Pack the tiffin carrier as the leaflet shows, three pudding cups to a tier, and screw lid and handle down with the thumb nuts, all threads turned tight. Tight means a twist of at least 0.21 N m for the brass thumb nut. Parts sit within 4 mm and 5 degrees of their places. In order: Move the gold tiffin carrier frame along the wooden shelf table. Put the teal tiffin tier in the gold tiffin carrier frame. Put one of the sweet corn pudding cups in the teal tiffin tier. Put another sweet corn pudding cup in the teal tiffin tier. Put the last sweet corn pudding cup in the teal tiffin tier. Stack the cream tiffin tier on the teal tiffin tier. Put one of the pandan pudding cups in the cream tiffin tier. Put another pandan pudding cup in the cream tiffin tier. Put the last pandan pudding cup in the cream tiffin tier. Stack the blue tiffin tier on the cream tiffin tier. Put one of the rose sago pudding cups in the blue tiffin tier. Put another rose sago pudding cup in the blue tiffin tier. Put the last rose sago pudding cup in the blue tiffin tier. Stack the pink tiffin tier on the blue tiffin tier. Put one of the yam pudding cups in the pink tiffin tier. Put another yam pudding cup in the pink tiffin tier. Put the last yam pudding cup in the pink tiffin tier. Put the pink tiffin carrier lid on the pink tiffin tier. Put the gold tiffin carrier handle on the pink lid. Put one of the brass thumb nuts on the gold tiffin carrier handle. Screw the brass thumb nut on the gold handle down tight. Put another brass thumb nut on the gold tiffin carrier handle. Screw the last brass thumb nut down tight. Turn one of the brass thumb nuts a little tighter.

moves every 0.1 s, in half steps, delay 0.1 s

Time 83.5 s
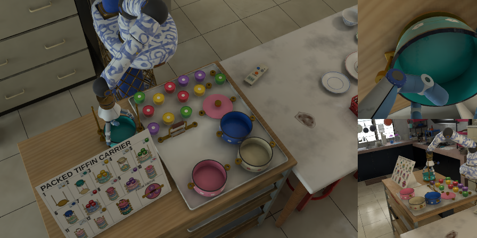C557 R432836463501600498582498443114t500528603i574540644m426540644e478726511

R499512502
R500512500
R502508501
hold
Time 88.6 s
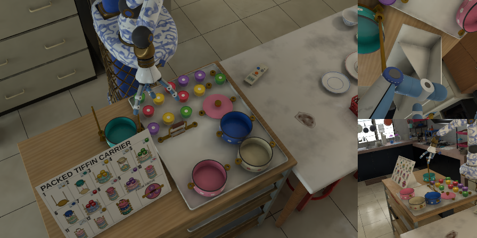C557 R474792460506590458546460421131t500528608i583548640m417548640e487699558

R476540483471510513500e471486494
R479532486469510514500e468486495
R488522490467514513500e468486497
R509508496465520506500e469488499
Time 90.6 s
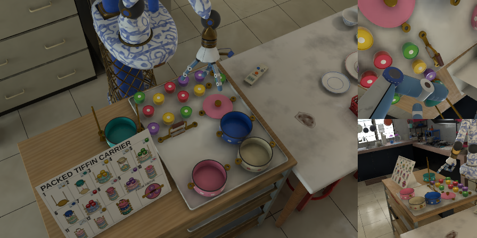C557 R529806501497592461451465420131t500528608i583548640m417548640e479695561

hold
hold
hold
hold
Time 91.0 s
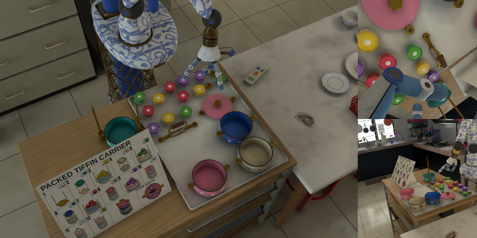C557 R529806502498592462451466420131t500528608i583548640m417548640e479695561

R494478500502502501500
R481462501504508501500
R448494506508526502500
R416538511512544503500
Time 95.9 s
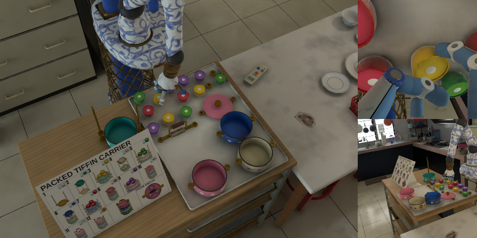C557 R482845508479598494406478473049t500529602i530516647m469516647e489707540

Ri482497495m518498495
hold
hold
R500480500
R497456497
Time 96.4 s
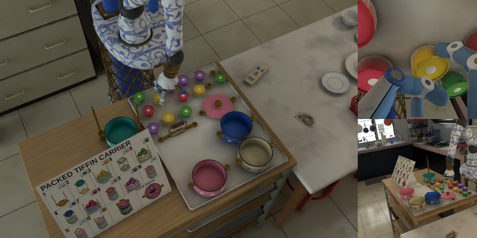C557 R482843508479598494406478473049t500529602i530516647m469516647e487706541

R484434483500506500500
R468420466500512500500
R450424448502518501500e433468510
R437434436501522502500
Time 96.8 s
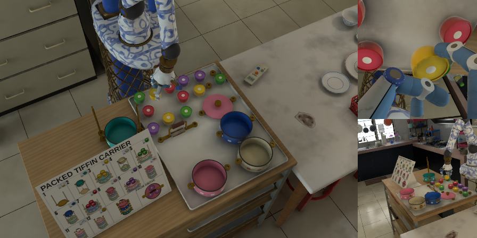C557 R476828501479598496404478481049t500529602i530516647m469516647e475698546

R431440428499524502500
R431442428499524502500
R429446429499526502500
R427452429499528502500
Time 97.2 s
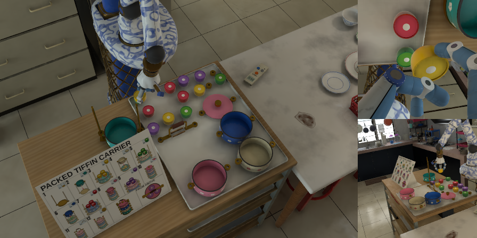C557 R461815486478598500402478499049t500529602i530516647m469516647e467697543

R420466431500530500500
R413484433500532500500
R416512432499536502500
R430538432499538502500
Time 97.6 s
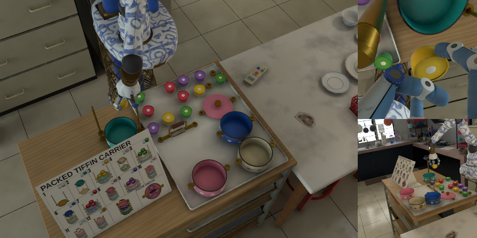C557 R443812471479598506405478523049t500529602i530516647m469516647e464702532

R463562435498534501500
R494574442498526501500
R506566464498514501500
R506548487
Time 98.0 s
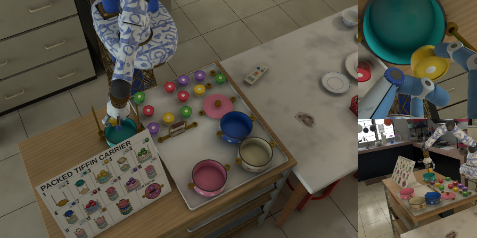C557 R438826459480597511412477542049t500529602i530516647m469516647e465715516

R502524501
hold
R502500501
hold
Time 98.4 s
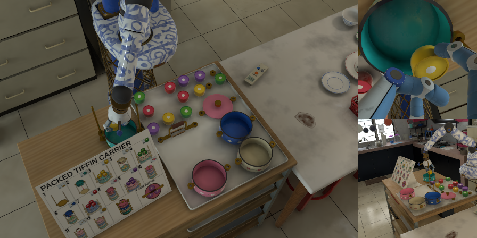C557 R438829459480597510412478542049t500529602i530516647m469516647e465716515

hold
R500500500
R498508499
R496522499500502500500
R494536500e493518481
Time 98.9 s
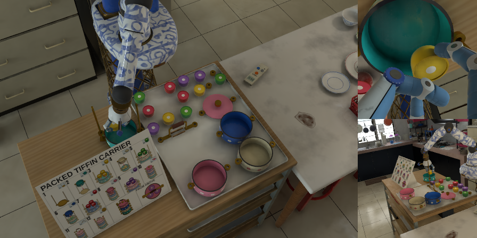C557 R438831459480597510412478542049t500529602i530516647m469516647e465718513

R496544501e493522479
R498542501e497522480
R498530499
R500518500
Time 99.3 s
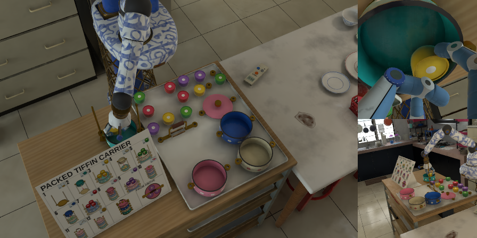C557 R437840459480597510412477542049t500529602i530516647m469516647e464722509

R500508500
hold
hold
Ri504502500m496502500
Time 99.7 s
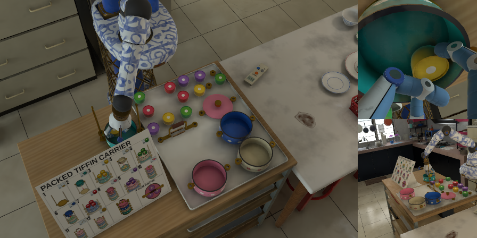C557 R437841459480597510412478542049t500529602i530516647m469516647e464722509

Ri507504500m493504500
Ri509506500m491505500
Rm492505500
Ri505503500m494503500
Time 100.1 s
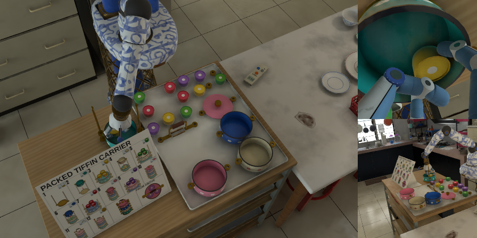C557 R437841459480597510412478542056t500529602i535519647m465519647e465722509

Ri504501500m496502500
Ri503499500m499500500
Ri501497501m500499501
Ri500496501m502498501
hold
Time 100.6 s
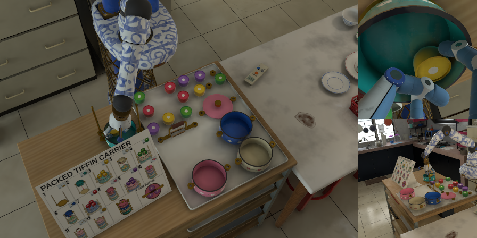C557 R437841459480597510412477543055t500529602i535516648m465518648e465722509

Ri497501499m502500499
Ri498502499m501501499
R502496501i499503499m500502499
R504476499i501502500
R506452502500498500500i501502500m499501500
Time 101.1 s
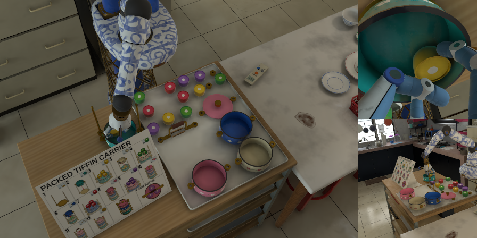C557 R437841459480597510412478542054t500529602i533518647m467519647e465721510

R501424517500492500500
R497406539500484500500
R509404557502474501500
R533412566502466501500
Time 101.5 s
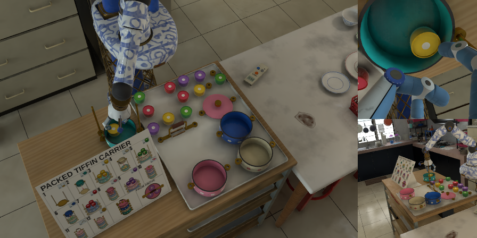C557 R438823464479598507409478535055t500529602i534519647m466519647e464707524

R566432561502466501500
R591454553502466501500
R603482555502466501500
R606504560502466501500
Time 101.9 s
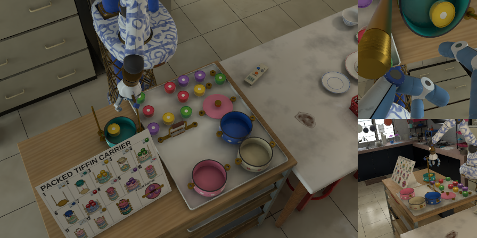C557 R453810477478598501403478510055t500529602i534519647m466519647e466697541

R604516564502466501500
R602520565502466501500
R600524564502466501500
R602526565502464499500
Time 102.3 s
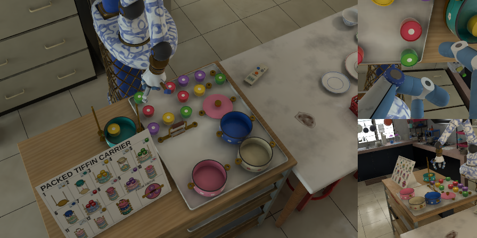C557 R476814491477597496404477484055t500529602i534519647m466519647e471696549

R600526564501464498500
R600524564501466498500
R600526566501466498500
R598528564501466498500
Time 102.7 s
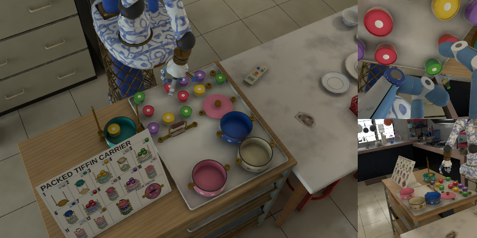C557 R498820505479597490412477459055t500529602i534519647m466519647e479697553

R598530564502466499500
R599534562502466499500e548522506
R590544557501468498500
R575554549501472498500
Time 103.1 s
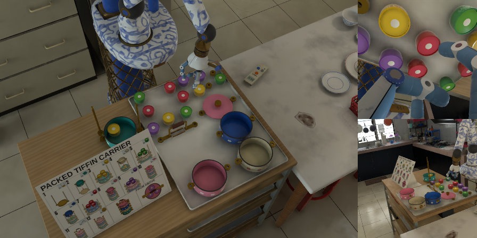C557 R520827519482597486425477437055t500529602i534519647m466519647e491702556

R547556530501484498500
R518548509501494498500
R502526499
R499508498
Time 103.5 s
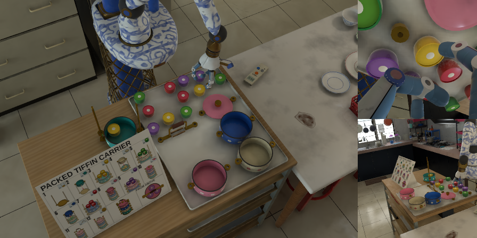C557 R528838524483597484433477430055t500529602i534519647m466519647e499708555

hold
hold
R498514501
R496528501
